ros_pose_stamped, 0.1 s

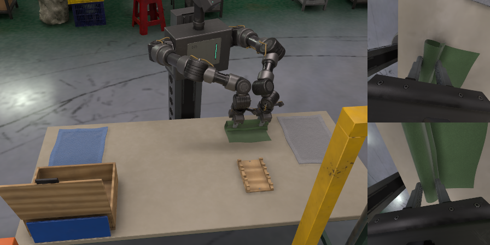R 514 10 58, -32 11 -94, 90 -29 -34, 31. L 558 148 58, -32 11 -94, 90 -29 -34, 31. Base. Camera 1757 -858 1259, -71 32 -63, 40 92 1
right_pose: {position: {x: 0.5139, y: 0.0096, z: 0.0580}, orientation: {x: -0.795, y: -0.581, z: 0.101, w: 0.141}}
right_gripper: {position: 0.0308}
left_pose: {position: {x: 0.5581, y: 0.1476, z: 0.0578}, orientation: {x: -0.796, y: -0.580, z: 0.099, w: 0.139}}
left_gripper: {position: 0.0309}
base: {forward: 0.0000, left: 0.0000, turn_left: 0.000}

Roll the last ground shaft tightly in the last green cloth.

right_pose: {position: {x: 0.5229, y: 0.0071, z: 0.0549}, orientation: {x: -0.796, y: -0.581, z: 0.097, w: 0.136}}
right_gripper: {position: 0.0212}
left_pose: {position: {x: 0.5659, y: 0.1432, z: 0.0536}, orientation: {x: -0.797, y: -0.581, z: 0.095, w: 0.134}}
left_gripper: {position: 0.0213}
